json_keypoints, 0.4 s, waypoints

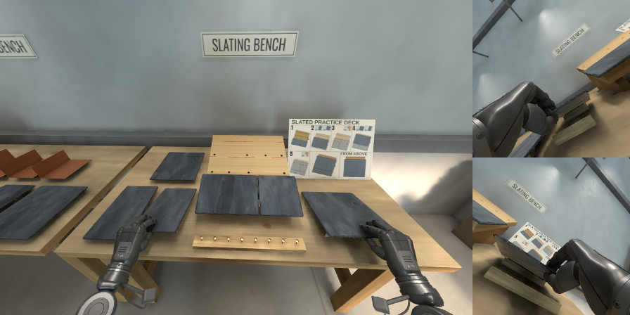R 450 -392 854, 88 1 -48, 48 1 88, 0, tips 16 34 123, 21 48 125, 4 49 123, -12 48 121, -27 49 110. L 439 303 847, 87 1 -50, -50 1 -87, 1, tips 15 -35 123, 20 -50 124, 2 -51 124, -13 -49 121, -27 -51 110. Base. Head 3 28. Camera 137 4 1330, 83 5 -56, 5 -100 -1
{"right": {"points": [344.1, -392.6, 911.2, 444.9, -391.9, 845.3, 454.5, -391.6, 862.9], "thumb": [15.7, 33.7, 122.5], "index": [20.7, 48.5, 124.8], "middle": [4.5, 48.9, 122.9], "ring": [-11.8, 47.9, 121.2], "little": [-27.2, 49.2, 109.6]}, "left": {"points": [334.6, 302.3, 906.9, 433.7, 303.5, 838.4, 443.9, 303.3, 856.3], "thumb": [15.0, -35.1, 122.6], "index": [20.1, -50.3, 124.1], "middle": [2.0, -51.1, 124.0], "ring": [-12.7, -49.4, 121.0], "little": [-27.2, -51.0, 109.6]}, "base": [0.0, 0.0, 0.000], "head": [0.051, 0.489]}

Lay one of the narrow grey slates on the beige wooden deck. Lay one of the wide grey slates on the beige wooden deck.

{"right": {"points": [354.1, -392.3, 951.5, 466.5, -391.7, 908.2, 472.2, -391.7, 927.8], "thumb": [18.7, 66.7, 107.5], "index": [18.7, 28.5, 113.8], "middle": [4.4, 44.9, 120.9], "ring": [-11.0, 41.1, 116.7], "little": [-27.2, 48.2, 108.6]}, "left": {"points": [341.8, 302.9, 940.0, 451.1, 303.8, 889.4, 458.0, 303.9, 908.2], "thumb": [19.5, -66.1, 108.0], "index": [19.2, -31.1, 114.2], "middle": [4.7, -42.2, 118.5], "ring": [-11.1, -41.7, 117.0], "little": [-27.1, -51.0, 109.6]}, "base": [-0.1, 0.0, 0.000]}
